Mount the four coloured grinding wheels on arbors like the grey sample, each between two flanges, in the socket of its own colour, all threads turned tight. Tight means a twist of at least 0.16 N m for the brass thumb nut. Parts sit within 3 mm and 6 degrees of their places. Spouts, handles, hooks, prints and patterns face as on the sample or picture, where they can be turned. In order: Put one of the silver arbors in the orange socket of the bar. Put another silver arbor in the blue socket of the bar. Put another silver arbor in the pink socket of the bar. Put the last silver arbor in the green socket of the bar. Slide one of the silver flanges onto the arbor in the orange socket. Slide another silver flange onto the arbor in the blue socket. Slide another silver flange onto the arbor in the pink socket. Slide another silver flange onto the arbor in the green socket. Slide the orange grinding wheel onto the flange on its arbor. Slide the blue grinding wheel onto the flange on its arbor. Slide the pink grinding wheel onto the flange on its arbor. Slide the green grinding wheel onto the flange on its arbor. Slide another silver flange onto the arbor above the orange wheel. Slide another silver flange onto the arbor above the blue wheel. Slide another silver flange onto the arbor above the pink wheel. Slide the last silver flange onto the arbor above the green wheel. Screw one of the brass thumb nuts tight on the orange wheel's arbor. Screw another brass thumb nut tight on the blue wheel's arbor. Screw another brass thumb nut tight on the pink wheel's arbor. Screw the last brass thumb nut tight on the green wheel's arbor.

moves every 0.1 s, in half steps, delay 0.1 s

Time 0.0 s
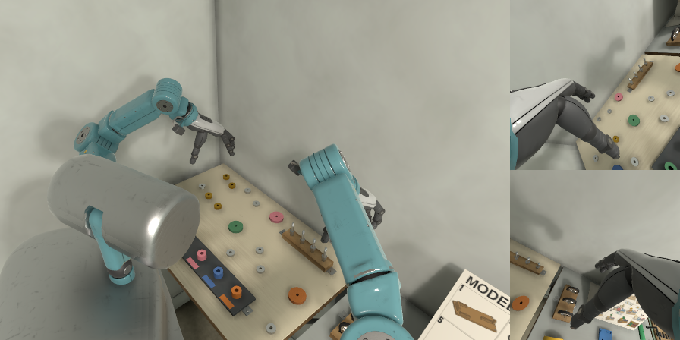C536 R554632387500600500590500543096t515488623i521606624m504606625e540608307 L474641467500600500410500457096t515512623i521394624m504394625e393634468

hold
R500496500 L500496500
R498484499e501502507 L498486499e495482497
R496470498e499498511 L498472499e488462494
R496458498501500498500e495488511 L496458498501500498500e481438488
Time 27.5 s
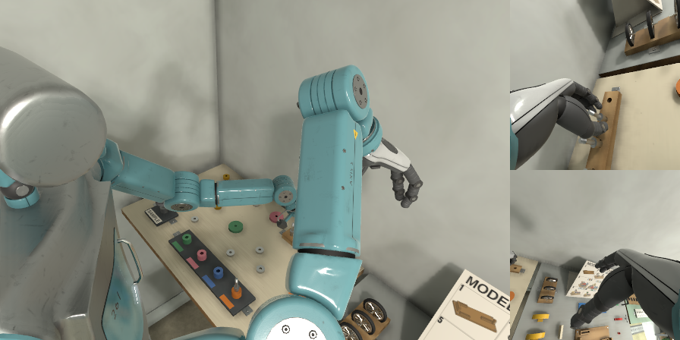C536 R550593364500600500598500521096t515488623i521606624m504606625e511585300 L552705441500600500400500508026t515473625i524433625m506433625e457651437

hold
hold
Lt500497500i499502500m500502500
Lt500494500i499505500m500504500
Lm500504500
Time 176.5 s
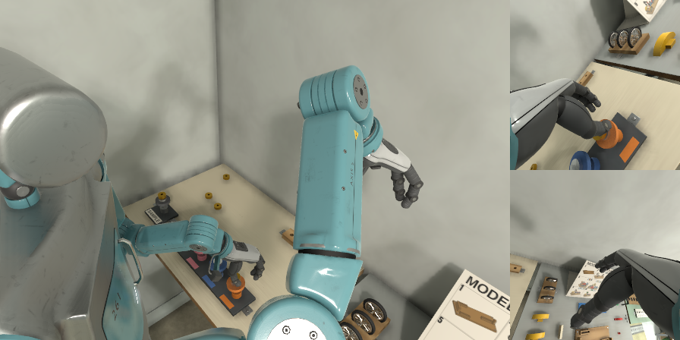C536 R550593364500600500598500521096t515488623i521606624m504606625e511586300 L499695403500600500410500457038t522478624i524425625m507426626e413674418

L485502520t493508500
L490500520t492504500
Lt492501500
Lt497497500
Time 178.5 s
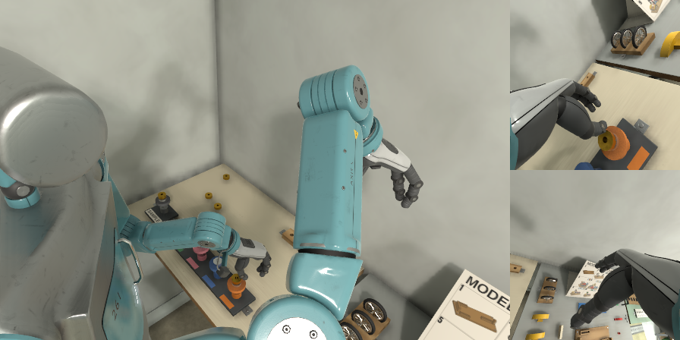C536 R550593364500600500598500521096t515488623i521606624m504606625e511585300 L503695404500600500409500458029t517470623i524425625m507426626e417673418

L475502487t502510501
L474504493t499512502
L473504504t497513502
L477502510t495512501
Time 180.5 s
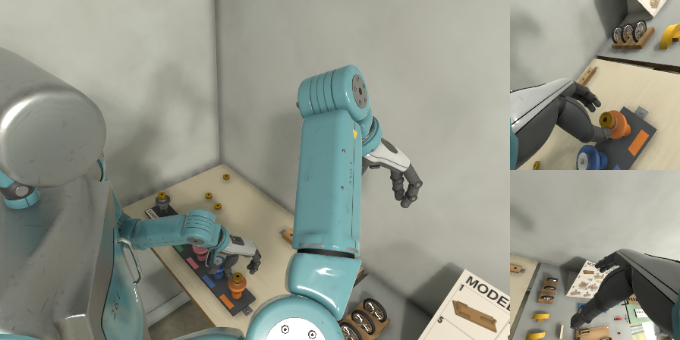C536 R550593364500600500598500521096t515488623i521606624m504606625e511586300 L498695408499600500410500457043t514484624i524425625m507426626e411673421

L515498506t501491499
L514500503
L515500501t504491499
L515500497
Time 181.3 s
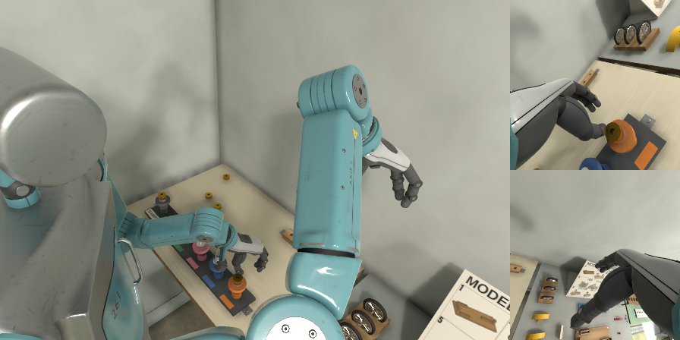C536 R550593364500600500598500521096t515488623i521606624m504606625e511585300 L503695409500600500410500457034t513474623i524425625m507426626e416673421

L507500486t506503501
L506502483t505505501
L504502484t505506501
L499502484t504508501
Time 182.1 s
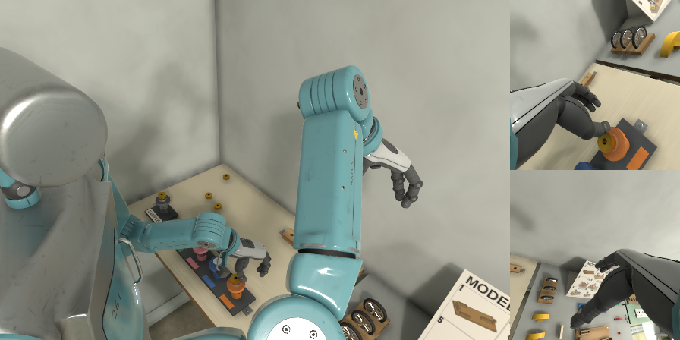C536 R550593364500600500598500521096t515488623i521606624m504606625e511586300 L504695405500600500410500457036t520477624i524425625m507426626e418673419

L485504490t497511501
L484504492t496511501
L485504494t494510500
L485502499t493508500
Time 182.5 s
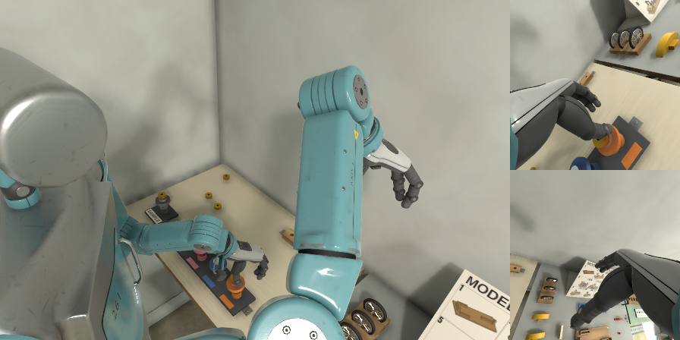C536 R550593364500600500598500521096t515488623i521606624m504606625e511586300 L502695403500600500410500457042t520483625i524425625m507426626e416674418

L484502501
L486502502t493503500
L487500503t493500499
L489500508t494498499
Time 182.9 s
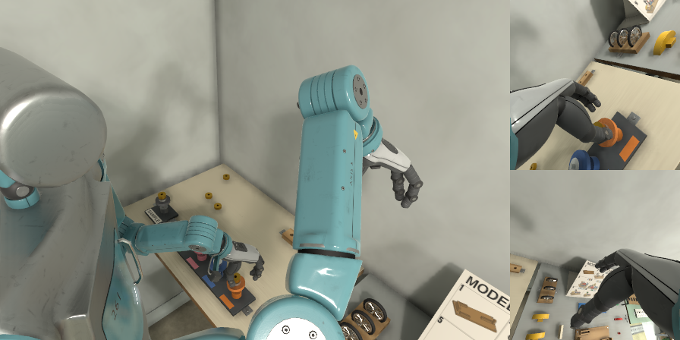C536 R550593364500600500598500521096t515488623i521606624m504606625e511586300 L499695403500600500410500457047t514488625i524425625m507426626e414674418

L489500508t497496499
L492502507t502495500
L495500509t503494500
L498500513t503495500
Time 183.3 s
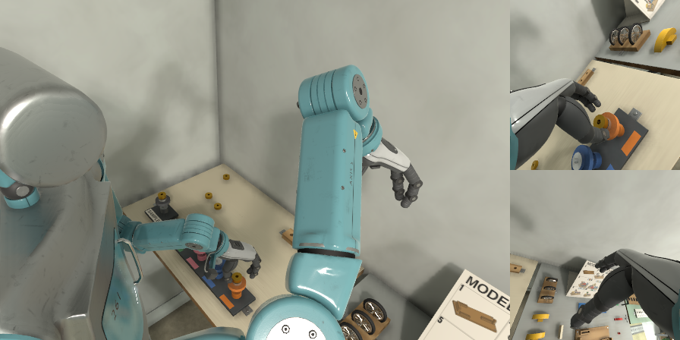C536 R550593364500600500598500521096t515488623i521606624m504606625e511586300 L497695405500600500410500457043t514484624i524425625m507426626e412673420

L500500513t502495500
L502500514t501494500
L504500513
L507500513t499492500
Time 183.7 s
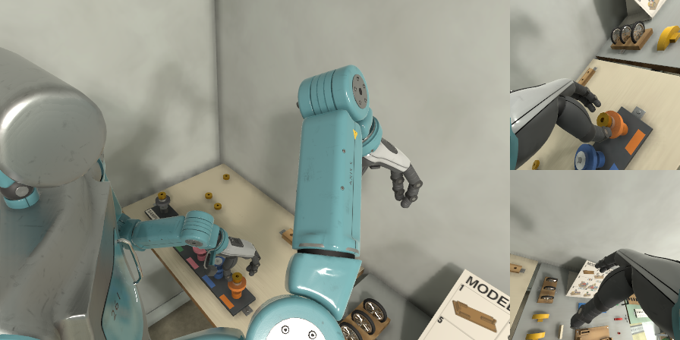C536 R550593364500600500598500521096t515488623i521606624m504606625e511586300 L497695407500600500410500457044t517485625i524425625m507426626e411673421

L509502514t498491499
L512502513t498489499
L514500512
L517500511t497485498
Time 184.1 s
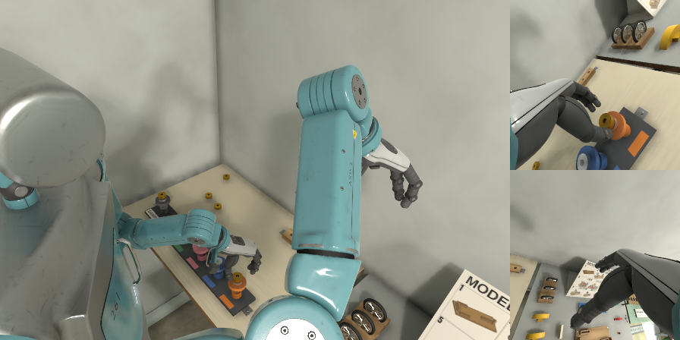C536 R550593364500600500598500521096t515488623i521606624m504606625e511586300 L498695408499600500409499458048t517489625i524425625m507426626e412673422

L502502501500500500500t497483498
Lt497480498
Lt497479497
Lt498481497
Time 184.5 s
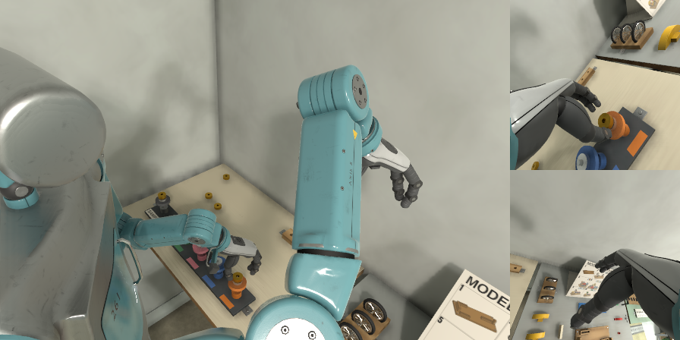C536 R550593364500600500598500521096t515488623i521606624m504606625e511586300 L498695407499600499409498458045t516486625i524425625m507426626e412673421

Lt498480497
Lt498480496
Lt498480496
L494498512t498479496
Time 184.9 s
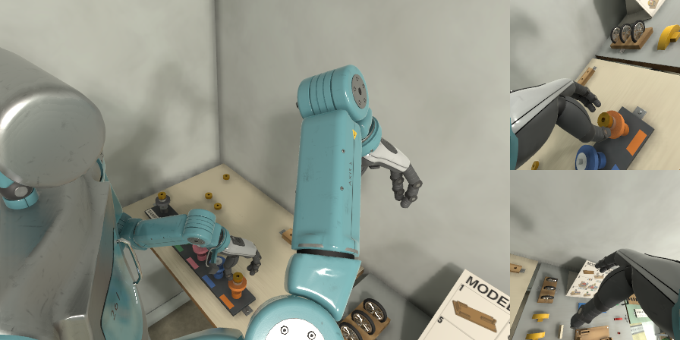C536 R550593364500600500598500521096t515488623i521606624m504606625e511586300 L497695407498600499409498458043t515483624i524425625m507426626e412673421

L475494519
L471492508
L476496481501500498500t501500500
L491500469t502512503
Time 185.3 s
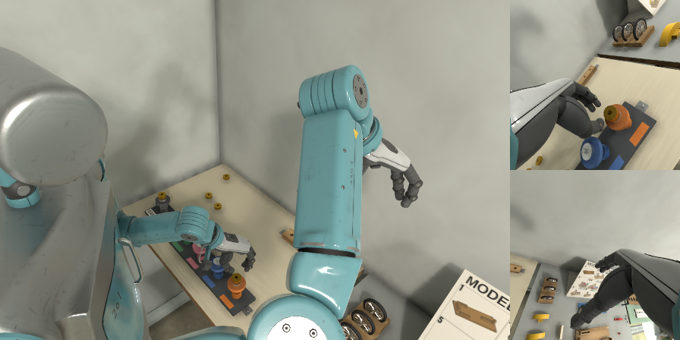C536 R550593364500600500598500521096t515488623i521606624m504606625e511586300 L493694408500600500409500458024t513465621i524425625m507426626e407673422

L507502474t502515503
L513502484t501512502
L511502492501498498500
hold
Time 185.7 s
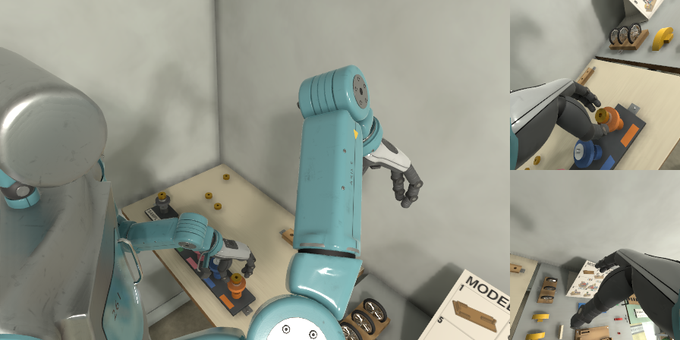C536 R550593364500600500598500521096t515488623i521606624m504606625e511586300 L494695404500600500410500457039t515480624i524425625m507426626e409673419

L501500498
hold
hold
L499500497t500496500i500504500m500504500
L497502496t500495500i500505500m500506500
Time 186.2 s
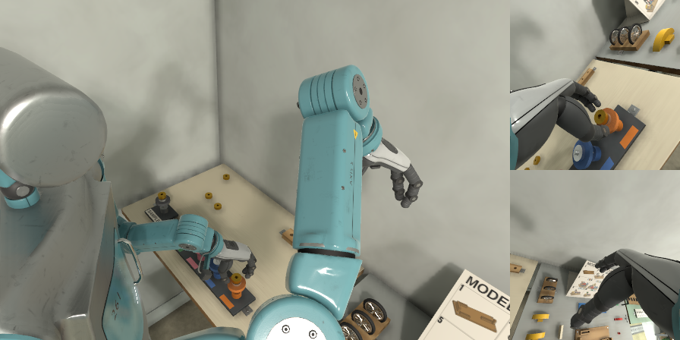C536 R550593364500600500598500521096t515488623i521606624m504606625e511586300 L494695403501600501410501457038t515480624i524426626m507426626e409673419

Lt500495500i500505500
Lt500496500i500506500m500506500
Lt500496500i500506500m500506500
Li500506500m500506500
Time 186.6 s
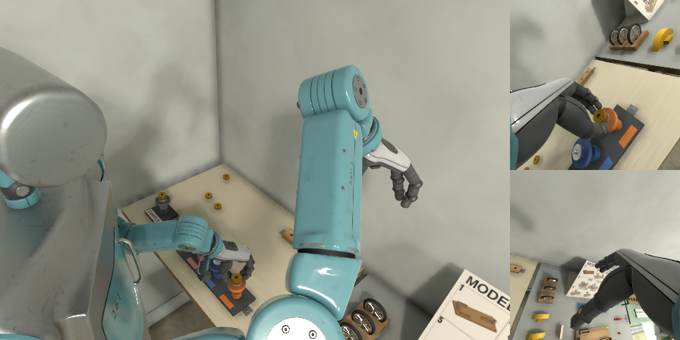C536 R550593364500600500598500521096t515488623i521606624m504606625e511586300 L494695403501600501410501457025t515474624i524434626m507434626e408673418

Lt500496500i500506500m500506500
Lt500501500i500501500m500506500
L500502500t501494499i499503499m500503499
L500506500500504500500t502481495i498508497m499507496
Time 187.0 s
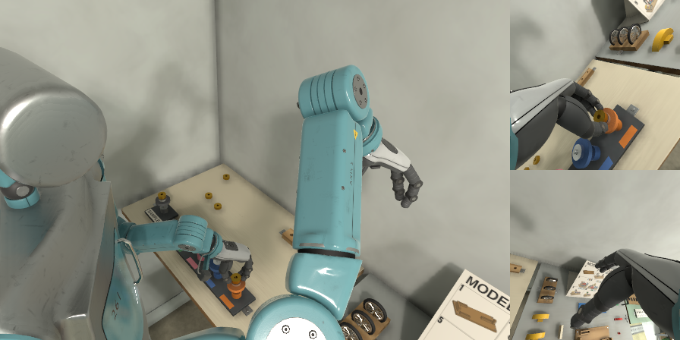C536 R550593364500600500598500521096t515488623i521606624m504606625e511586300 L494695403501600501410501457021t515474625i524437626m507439626e408673419

L500508500500516500500t503472490i498513496m499510494
L500508500499532502500t502477492i498511496m499509495
L499508502499552502500t502475491i498513495m500510495
L499506502500568500500t502473490i498515495m500512495
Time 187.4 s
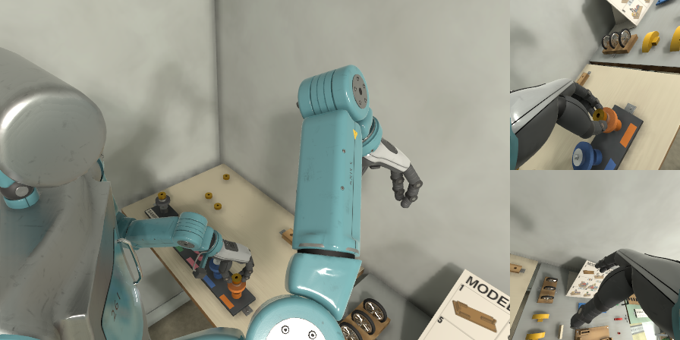C536 R550593364500600500598500521096t515488623i521606624m504606625e511586300 L494695403501600500403501477018t516471624i524436625m506439624e407671426

L498506499500574500500t502472489i498516494
L498506499500570500500t500472489
L499506497499560502500m499511495
L499506497499550502500t497473489i497517494
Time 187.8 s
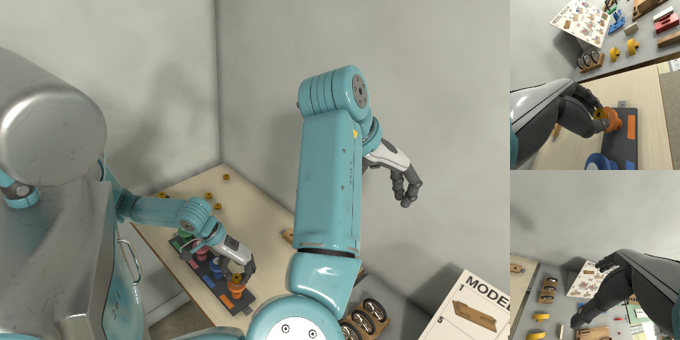C536 R550593364500600500598500521096t515488623i521606624m504606625e511586300 L494696404501600500403501524017t521470624i524436625m506441624e408664443

L497506496499540502500
L497506496500530500500t494473489
L497504496500518500500
Lt492474490
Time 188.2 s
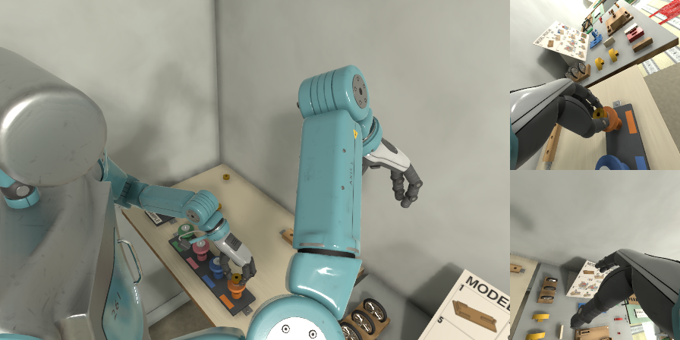C536 R550593364500600500598500521096t515488623i521606624m504606625e511586300 L494696404501600500410501543016t522469623i524436625m505441624e410660449

hold
hold
Lt491474489
hold
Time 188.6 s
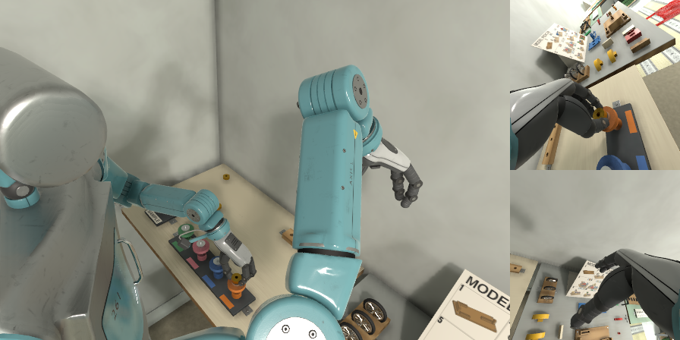C536 R550593364500600500598500521096t515488623i521606624m504606625e511586300 L494696404501600500410501544016t521470623i524436625m505441624e411660449

L500500500500500500500
Lt490474489m501509496
hold
hold
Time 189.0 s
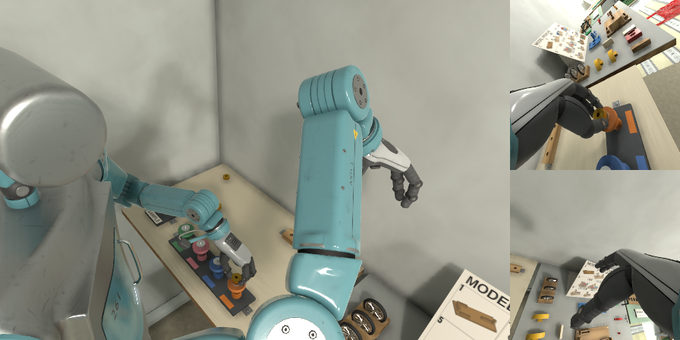C536 R550593364500600500598500521096t515488623i521606624m504606625e511586300 L494695404501600500410501543017t518470623i525436625m506440624e410660449

L499504497499476502500t496484495i498510497m500507497
L499506497499450502500t500497499i499502499m500502499
L499506497500436500500t503500500i500499500m499500500
L500504500500438500500t503501500i500498500m500499500
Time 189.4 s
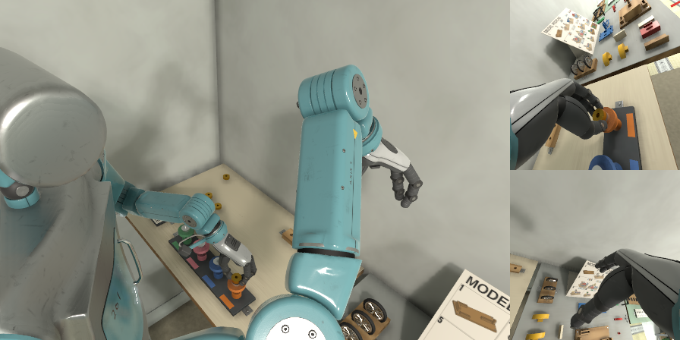C536 R550593364500600500598500521096t515488623i521606624m504606625e511585300 L494696403501600500401501516020t517472624i525436625m506439624e408665441

L509500500500458500500t502501500i500497500m500498500
L519496498t501501500i500497500m500498500
L516494499t500506500i499493500m500491500
L506496501500500500500t498506500m500490500
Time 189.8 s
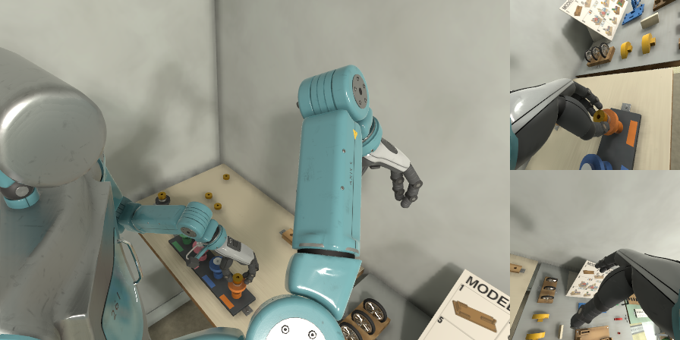C536 R550593364500600500598500521096t515488623i521606624m504606625e511586300 L496695403500600500400500497030t518478624i525431625m506435625e410669434

L496496500t498505500m501492501
L486492502t497503500
L486484511500498500500t498500500
L491476527500494500500t499498500m500499500
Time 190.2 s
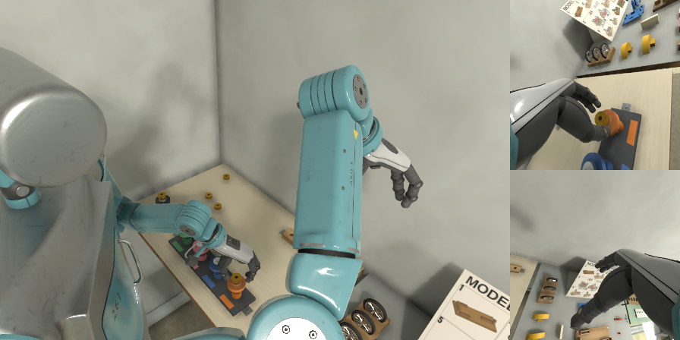C536 R550593364500600500598500521096t515488623i521606624m504606625e511586300 L494693404501600500400501497040t515482624i524427625m506427626e408668435

L493480557500486500500
L490488585499478502500t500498500
L487496604499474502500
L486500610500472500500
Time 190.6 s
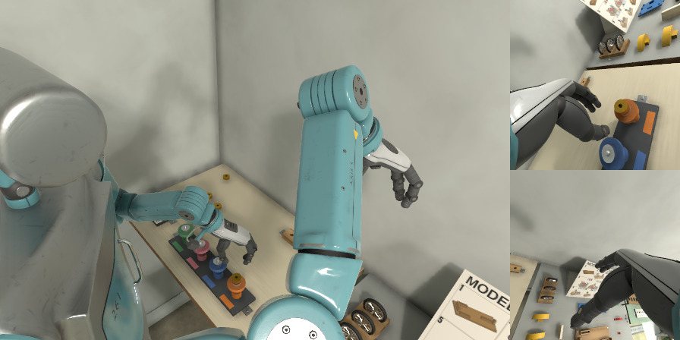C536 R550593364500600500598500521096t515488623i521606624m504606625e511586300 L493690420500600499401500483038t515480624i524427625m506427625e404665441

L486502614500470500500
L486504614500470500500
L486506614502470501500
L485506613502472501500
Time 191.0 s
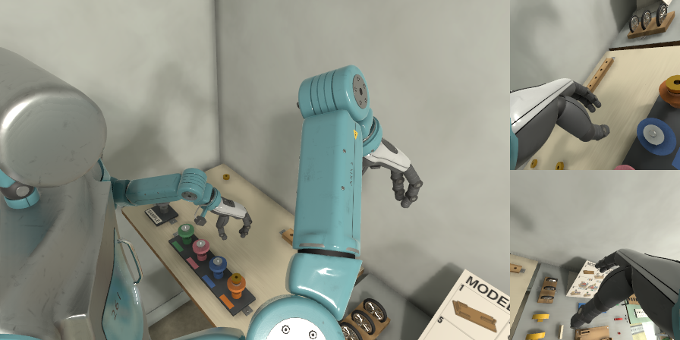C536 R550593364500600500598500521096t515488623i521606624m504606625e511586300 L490691444500600499407500463038t515480624i524427625m506427625e397660446

L486506614500472500500
L486508614500470500500
L486510614503470499500
L485510613503470499500
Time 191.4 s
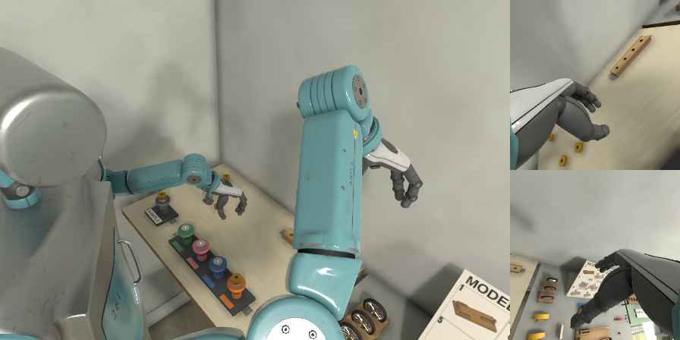C536 R550593364500600500598500521096t515488623i521606624m504606625e511586300 L487693468500600499417500444038t515480624i524427625m506427625e395657449

L485510613502472501500
L487510613500472500500
L487512613500470500500
L485514612502470501500
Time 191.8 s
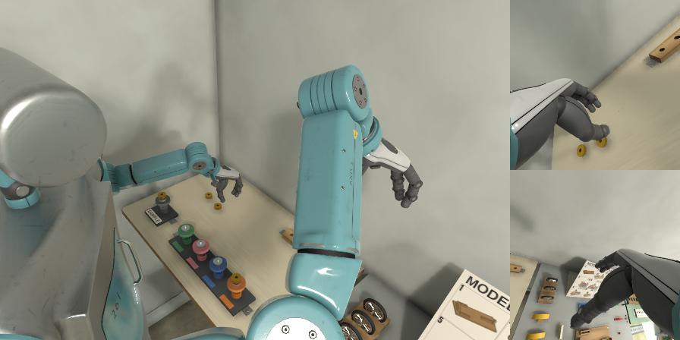C536 R550593364500600500598500521096t515488623i521606624m504606625e511586300 L484695491500600499431499428038t515480624i524427625m506427625e398655453

L485516612502472501500
L487516613503472499500
L487520613503472499500
L487522613502472501500
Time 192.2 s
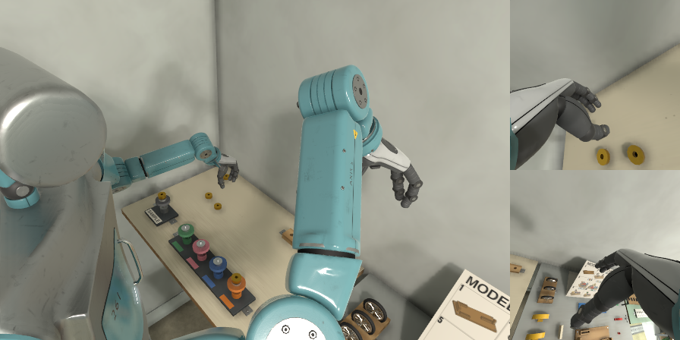C536 R550593364500600500598500521096t515488623i521606624m504606625e511586300 L481699515501600499447500415038t515480624i524427625m506427625e406653457

L487526608500472500500
L489530600500474500500
L491534574502480501500
L495532549504488500500
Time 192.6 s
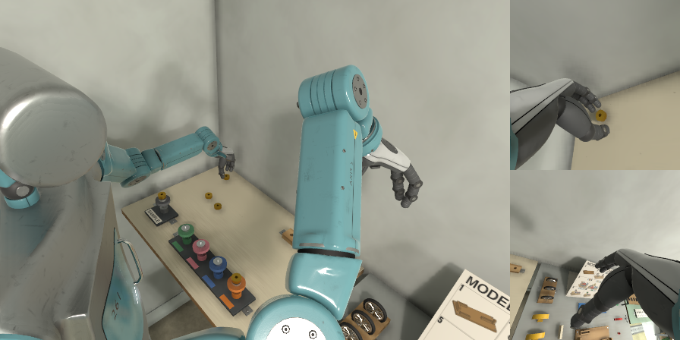C536 R550593364500600500598500521096t515488623i521606624m504606625e511586300 L479705535501600498463498407038t515480624i524427625m506426625e419648461

L499520524503494499500
L501508507
hold
hold
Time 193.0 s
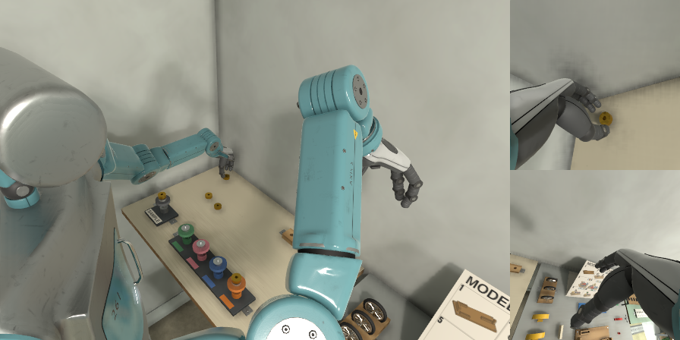C536 R550593364500600500598500521096t515488623i521606624m504606625e511586300 L479707538501600499466500406038t515480624i524427625m506426625e423647462

hold
L500510500
L498520499
L500526500
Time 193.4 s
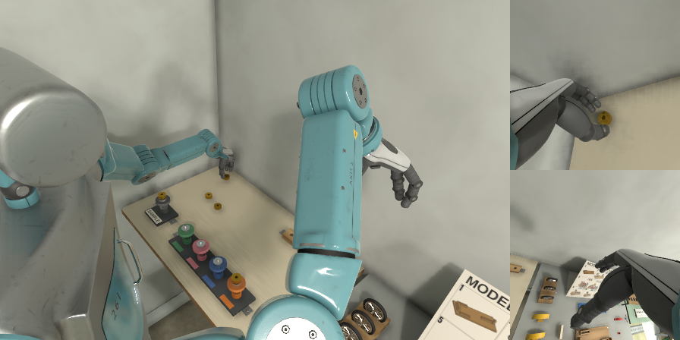C536 R550593364500600500598500521096t515488623i521606624m504606625e511586300 L479709538501600499466500406038t515480624i524427625m506426625e423647461

L500522500
L500516500
L500512500
hold
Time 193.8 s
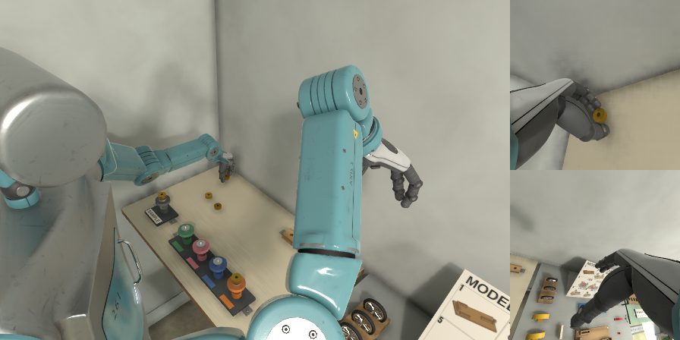C536 R550593364500600500598500521096t515488623i521606624m504606625e511586300 L479713538501600499466500406038t515480624i524427625m506427625e425647461

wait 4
L498504499
hold
hold
Lt500496500i500505500m500505500
hold
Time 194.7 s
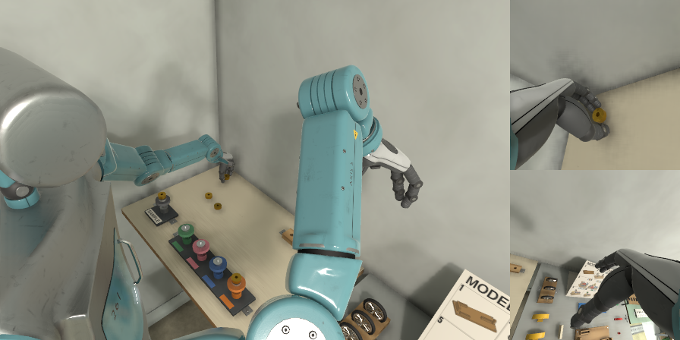C536 R550593364500600500598500521096t515488623i521606624m504606625e511586300 L479713538501600500466500406036t515479624i524428625m506427625e425647461

Lt500496500i500505500
L500504500t500496500i500505500m500505500
Lt500496500i500505500m500505500
Lt500496500i500505500
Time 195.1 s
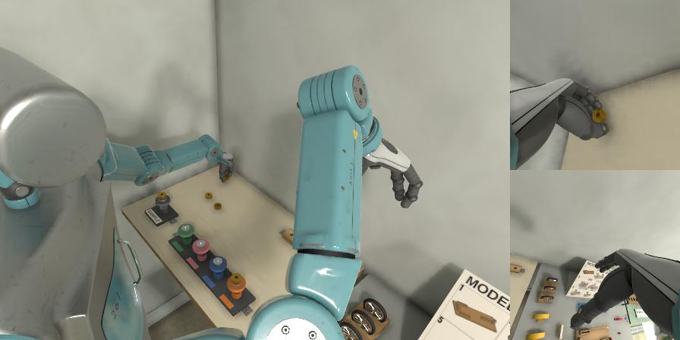C536 R550593364500600500598500521096t515488623i521606624m504606625e511586300 L479713538501600499466500406026t515476624i524434626m506434625e426647461

Lt500495500i500506500m500505500
Lt500495500i500506500m500505500
Lt500499500i499502500m501500500
L499502497t500494499i499503499m500501499
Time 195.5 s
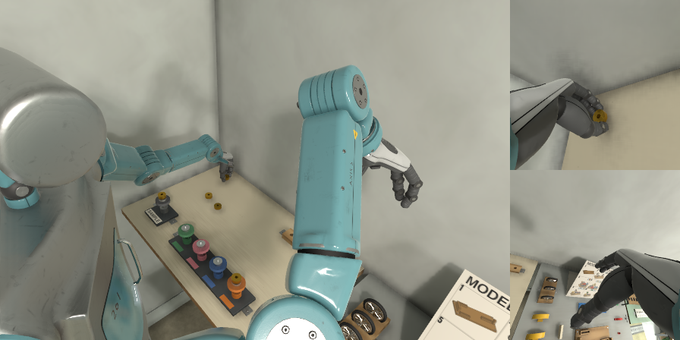C536 R550593364500600500598500521096t515488623i521606624m504606625e511586300 L479713538501600500466500406022t515474625i525437626m507437626e426647461

L499488488499504502500t501489497i499504498m500503498
L499472475499508502500t501486496i499507497m499506497
L500458451500516500500t501491497i499505498m500504498
L500458421500524500500
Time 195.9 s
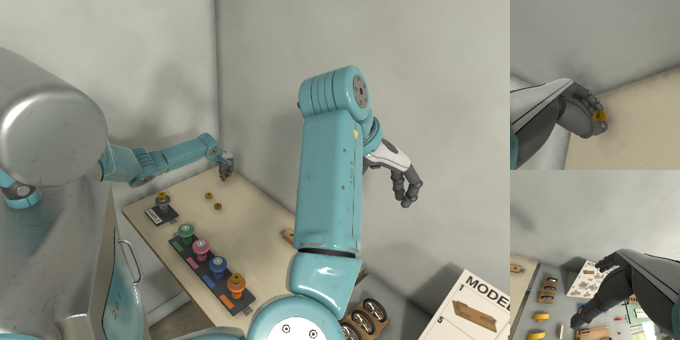C536 R550593364500600500598500521096t515488623i521606624m504606625e511586300 L479708533500600499460500408020t515472624i524438625m506437625e418650460

L501464402500530500500t501490498m500504499
L502468395498534499500t501489498i499506499m499505499e419508483
L504472392498536499500t501487497i499506498m499505498e427502485
L502474391498536499500
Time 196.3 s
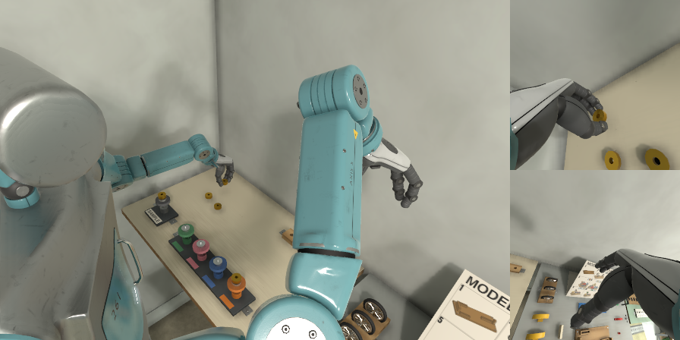C536 R550593364500600500598500521096t515488623i521606624m504606625e511585300 L479701512500600500440500420020t515472624i524437626m506437625e401652456

L502478391498534499500t501487497i499508498m500507498
L502480391498534499500
L503482389499536502500
L503482389499536502500
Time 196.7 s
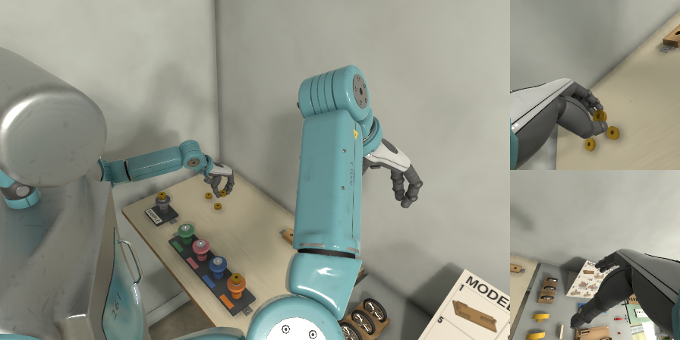C536 R550593364500600500598500521096t515488623i521606624m504606625e511586300 L479697489500600500422500437019t515473624i524438626m506438625e390653452

L503484389498534499500
L503486389498534499500
L503486389498536499500
L502486391497536501500
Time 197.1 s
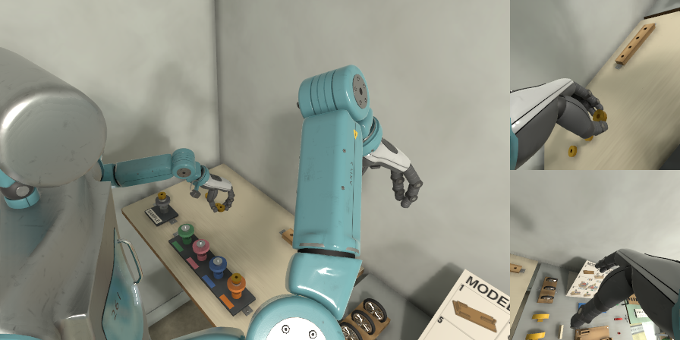C536 R550593364500600500598500521096t515488623i521606624m504606625e511586300 L479694466500600500409500459019t515473624i524438626m506438625e385652450

L502488391497536501500
L502490391500534500500
L502490391500534500500t501488497i499505498m500505498
L503492389498534499500t501487496i498506498m500506497
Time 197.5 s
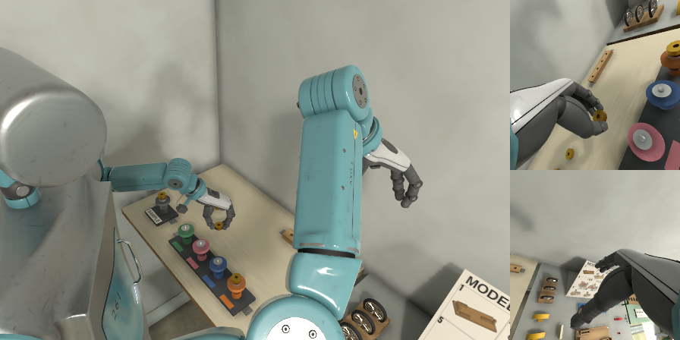C536 R550593364500600500598500521096t515488623i521606624m504606625e511586300 L479692443500600500402500483020t515473624i524438626m506438625e384653449

L503494394498534499500t501486496
L502498400500532500500
L502504422499526502500i499507498
L501510445497518501500
